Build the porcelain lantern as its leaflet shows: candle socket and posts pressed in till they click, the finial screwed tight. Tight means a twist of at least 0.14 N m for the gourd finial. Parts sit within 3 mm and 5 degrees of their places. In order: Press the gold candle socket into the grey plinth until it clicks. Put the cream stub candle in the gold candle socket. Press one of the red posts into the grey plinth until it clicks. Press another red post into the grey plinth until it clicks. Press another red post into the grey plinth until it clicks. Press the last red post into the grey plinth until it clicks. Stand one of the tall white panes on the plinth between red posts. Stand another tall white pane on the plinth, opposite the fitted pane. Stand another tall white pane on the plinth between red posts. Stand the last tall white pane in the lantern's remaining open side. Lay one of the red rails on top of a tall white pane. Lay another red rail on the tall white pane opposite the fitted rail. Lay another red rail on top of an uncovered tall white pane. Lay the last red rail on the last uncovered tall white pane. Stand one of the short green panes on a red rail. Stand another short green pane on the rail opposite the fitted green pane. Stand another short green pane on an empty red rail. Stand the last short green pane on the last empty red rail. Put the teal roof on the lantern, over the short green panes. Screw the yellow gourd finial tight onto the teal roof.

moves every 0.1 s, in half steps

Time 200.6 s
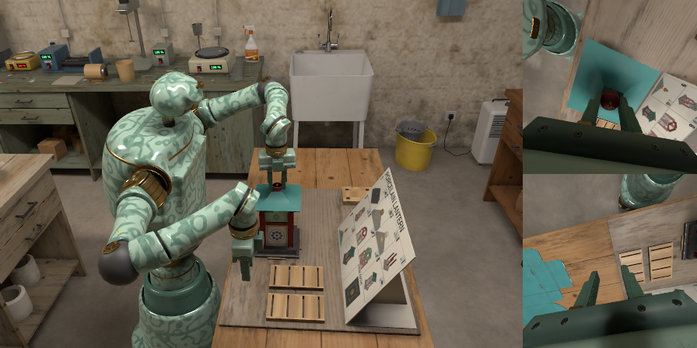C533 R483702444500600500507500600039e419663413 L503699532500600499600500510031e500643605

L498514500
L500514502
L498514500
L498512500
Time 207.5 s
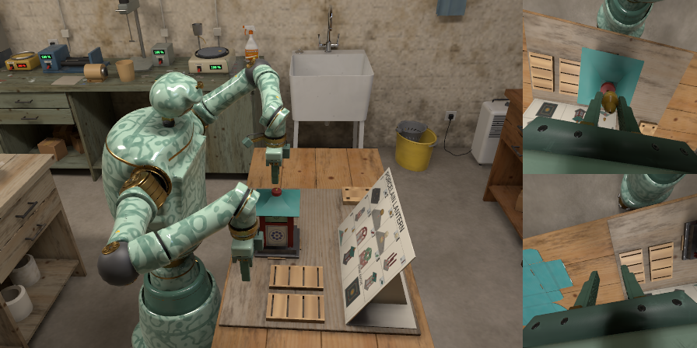C533 R483702444500600500507500600039e419663413 L502691532499600501509499600027e490626603

L502502498
hold
hold
hold
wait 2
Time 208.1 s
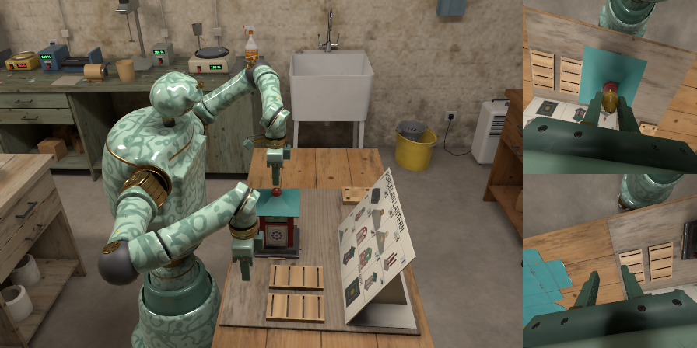C533 R483702444500600500507500600039e419663413 L503692532500600500508500600027e491627603

L500512500
L500524500
L498526500
L500522502
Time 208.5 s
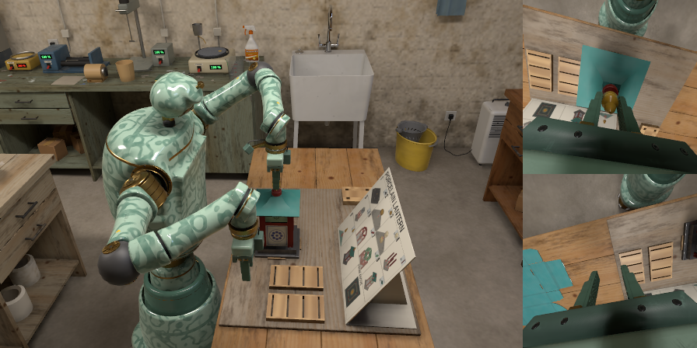C533 R483702444500600500507500600039e419663413 L503696532500600500508500600027e492628602

L500516502
L498510500
L498508500
L498506500
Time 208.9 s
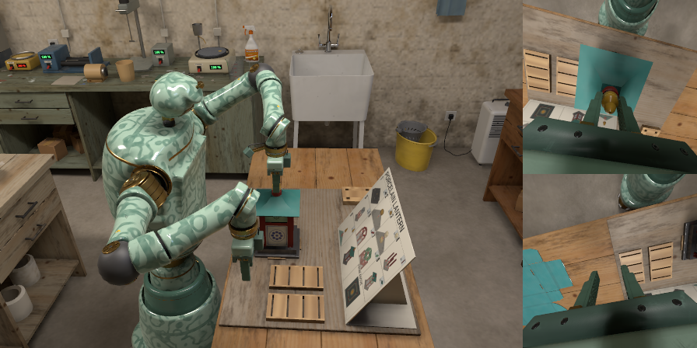C533 R483702444500600500507500600039e419663413 L503699532500600500508500600027e493630602

L500504500
hold
hold
L500504500500542500500
L500504502500586500500
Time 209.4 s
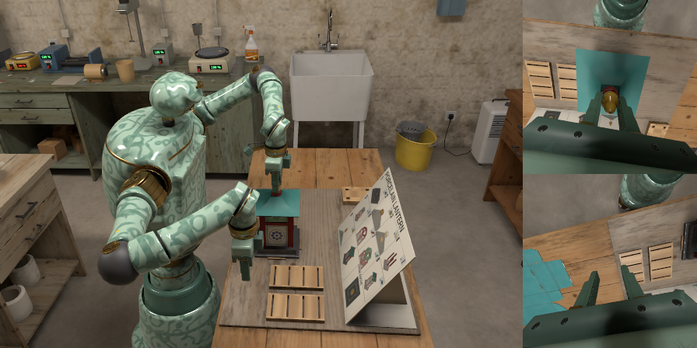C533 R483702444500600500507500600039e419663413 L503699532500600500529500596027e494631603

L500504502500602500500
L500504500500604500500
L500504500500606502500
L500504502500600502500
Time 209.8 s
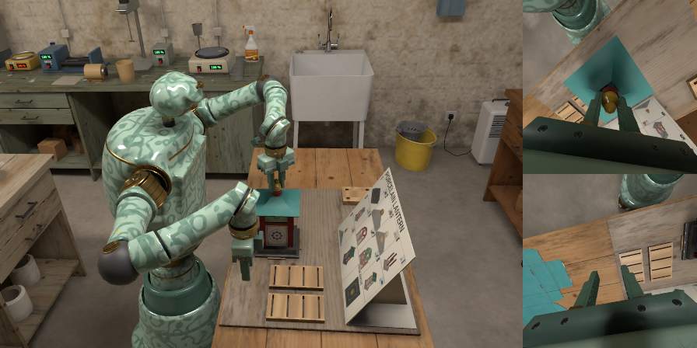C533 R483702444500600500507500600039e419663413 L503699532500600500588500548027e499641604

L500504502500576500500
L500504500500550500500
L500504500500536502500
L500504502500534502500
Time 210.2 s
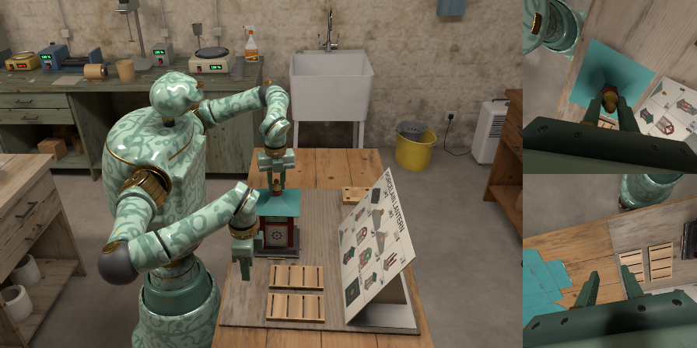C533 R483702444500600500507500600039e419663413 L503699532500600500599500515027e501646604

L500504502500536500500
L500504502500540500500
L500504502500564502500
L500504500500590502500
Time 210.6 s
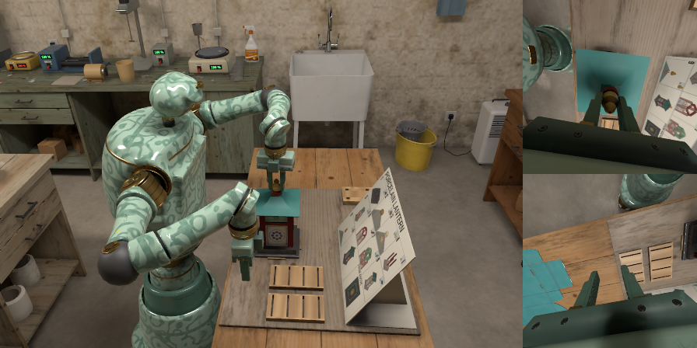C533 R483702444500600500508500600039e419663413 L502699532500600500596500471027e502651604

L500504500500602502500e513556493
L502504502500604502500
L502504502500604502500
L502504500500604500500
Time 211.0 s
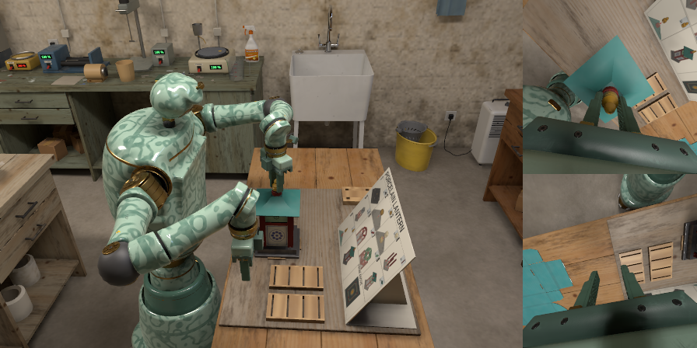C533 R483702444500600500508500600039e419663413 L502699532499600500548501412027e505661603

L502504500500604500500
L502504500500598500500e501524496
L502504500500576500500e500508500
L502504500500550500500
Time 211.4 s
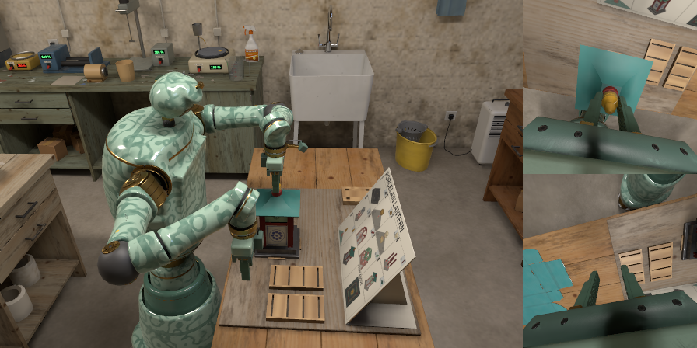C533 R483702444500600500507500600039e419663413 L502699532500600500486500401027e505665601

L502504500500538500500e500502502
L502504500500536500500
L502504500500534500500
L502504500500540500500e500502502
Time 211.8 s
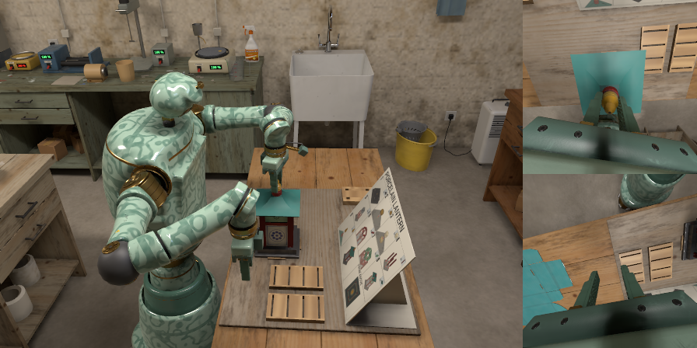C533 R483702444500600500507500600039e419663413 L502699532500600500460500408027e505666601

L502504500500564500500e500498502
L502504500500588500500e500502502
L502504500500600500500e500504500
L502504500500604502500e500504500
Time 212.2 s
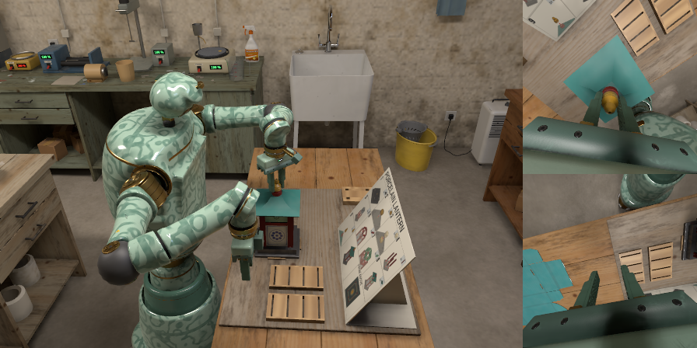C533 R483702444500600500507500600039e419663413 L502699532500600500418500443027e505665601

L502504500500606502500e500500502
L502504500500598500500e500500502
L502504500500560500500
hold
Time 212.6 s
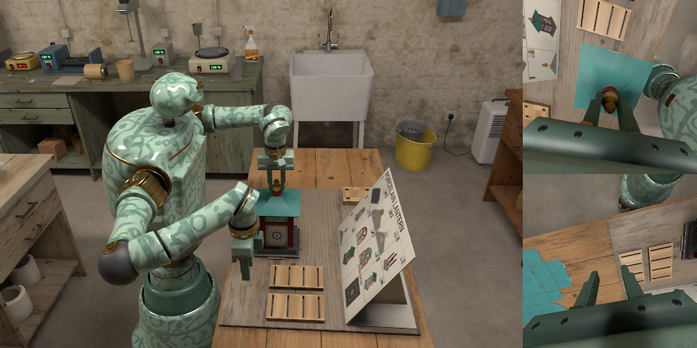C533 R483702444500600500507500600039e419663413 L503699532500600500400500505027e505665601

L500504500500504500500
hold
L500500500
hold
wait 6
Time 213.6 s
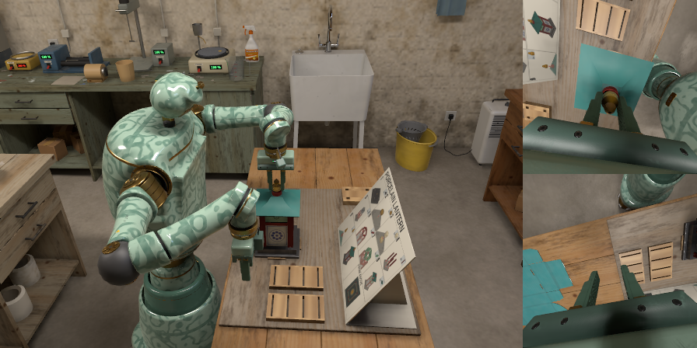C533 R483702444500600500507500600039e419663413 L503699532500600500400500507027e505665601

L500500500500500500510
hold
hold
L498500500500472500500
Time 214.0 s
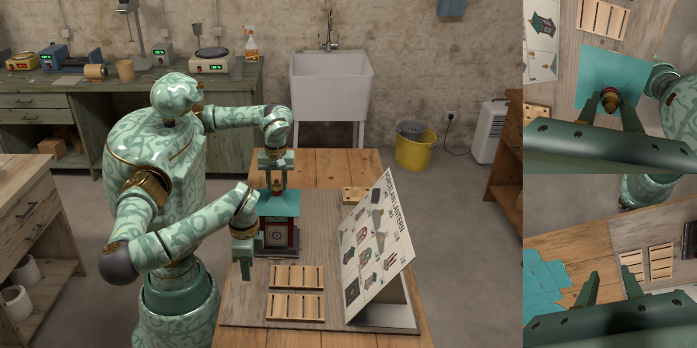C533 R483702444500600500507500600039e419663413 L503699532500600500400500507037e505665601

L498502500500430500500
L500502500500404500500
L500500500500396500500
L498498500500396500500
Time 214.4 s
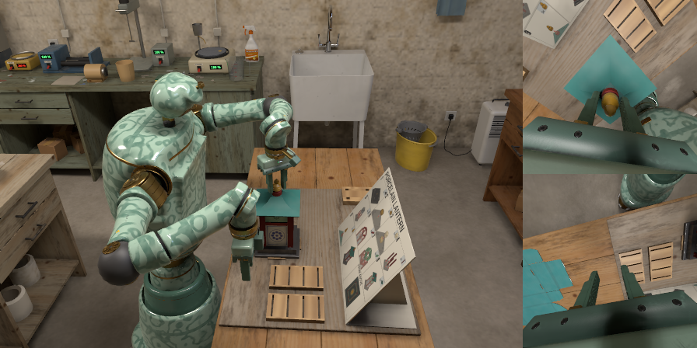C533 R483702444500600500507500600039e419663413 L503700532500600501416500445037e504657603

L498498502500396500500
L500498502500396498500
L500498500500396498500
L498498500500396500500
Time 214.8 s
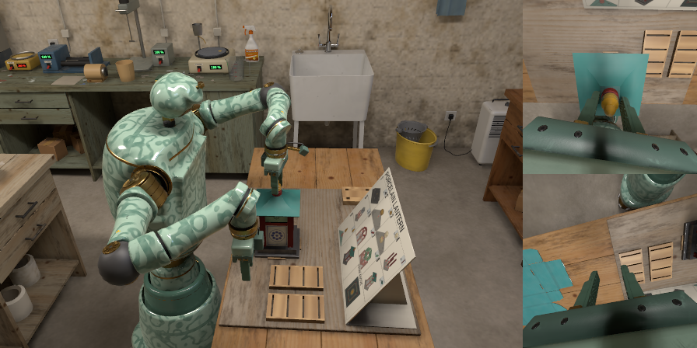C533 R483702444500600500507500600039e419663413 L503700532500600500471500404037e501647604

L498498500500396500500
L498498500500398500500
L498498500500396500500
L498498500500396500500
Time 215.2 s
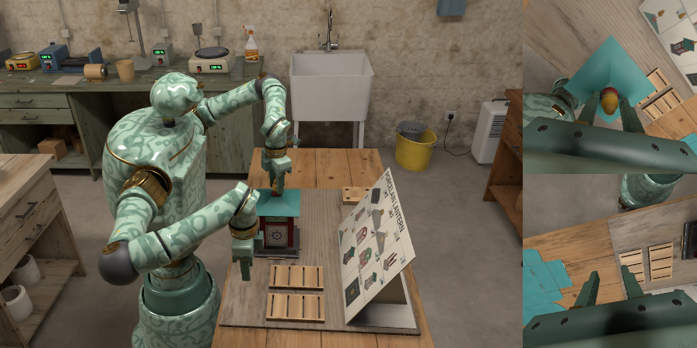C533 R483702444500600500507500600039e419663413 L503700532499600500556500417037e497637604

L498498500500396500500
L498500500502396500500
L500500500502398500500
L500498500500396500500e478470492
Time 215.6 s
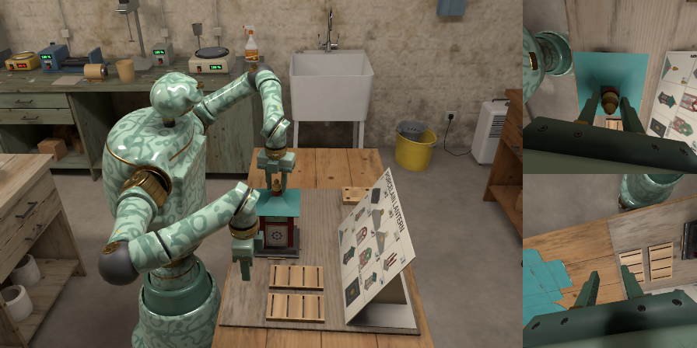C533 R483702444500600500507500600039e419663413 L503700532499600501598501482037e492628601

L498498502500396498500e489486498
L498498502500396500500e498496498
L500498500500396500500e502502502
L500500500500396500500e500500500
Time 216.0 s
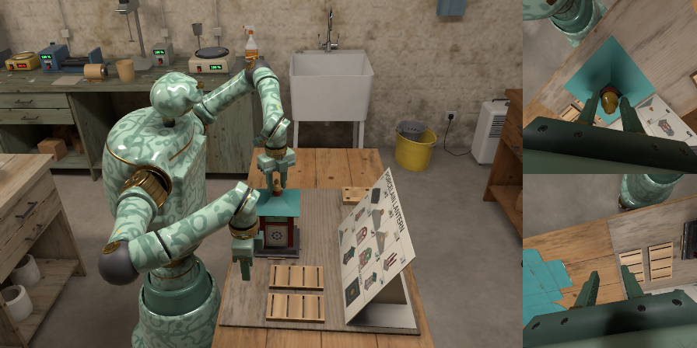C533 R483702444500600500507500600039e419663413 L503699532500600500582500558037e490626601

L498500500500396500500e498498498
L498498500500396500500e498498500
L500498502502398500500e500500500
L500500502502424500500e505506503
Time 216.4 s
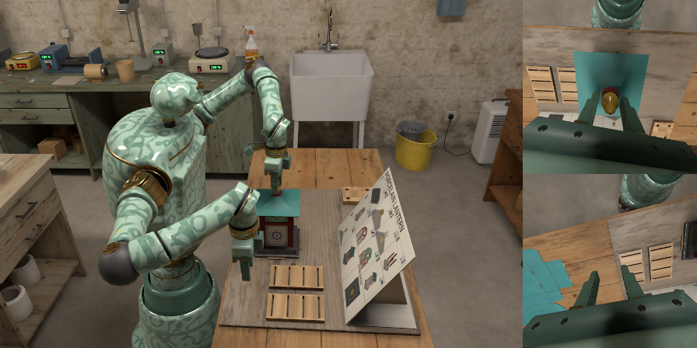C533 R483702444500600500508500600039e419663413 L503699532499600500517500599037e490626601

L498500500500464500500
hold
L500498500500500498463
hold
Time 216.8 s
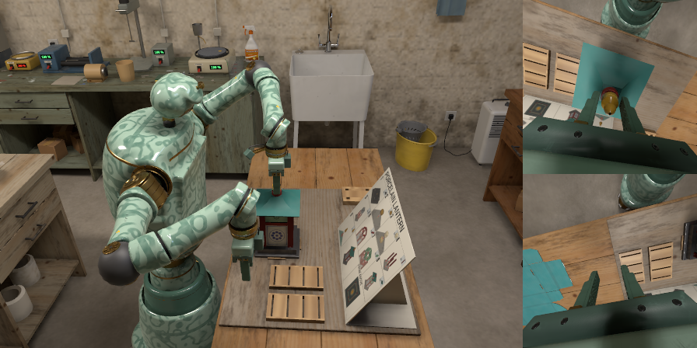C533 R483702444500600500507500600039e419663413 L503699532500600500501500600032e490627601

hold
hold
L498500500500502500500
L498500500500530500500
L498500500500574500500
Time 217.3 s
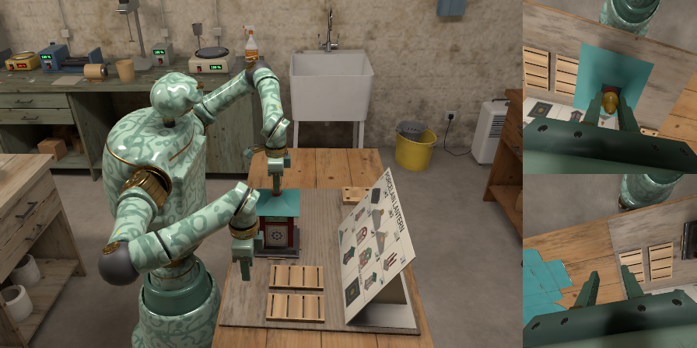C533 R483702444500600500507500600039e419663413 L503699532500600500504500600027e491628602

L500500500500600502500
L500500500500608502500
L500500500500590500500
L500500500500560500500
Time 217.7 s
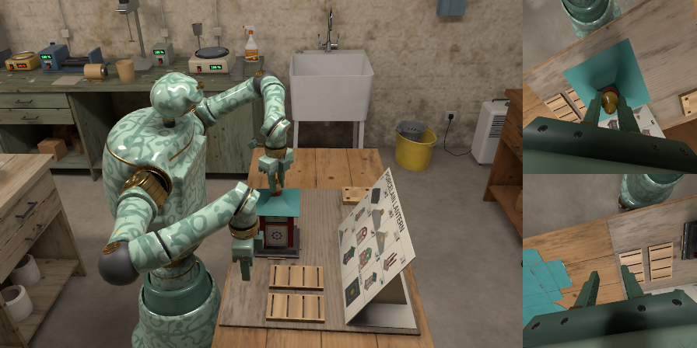C533 R483702444500600500507500600039e419663413 L503699532500600500574500567027e497637604

L500500500500542500500
L500500502500536500500
L500500502500536500500
L500500500500536500500
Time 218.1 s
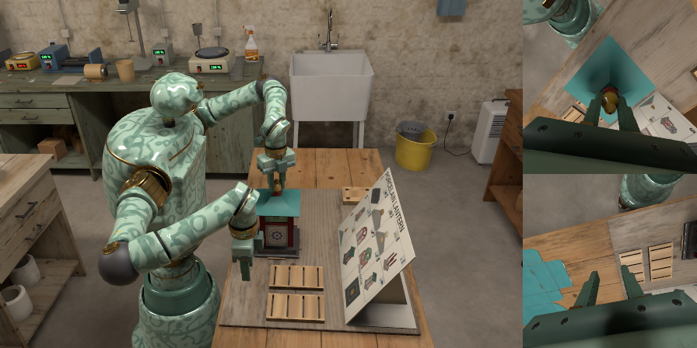C533 R483702444500600500508500600039e419663413 L503699532500600500591500542027e499641604

L500500500500554500500
L500500500500584502500
L500500502500584502500
L500500502500558500500
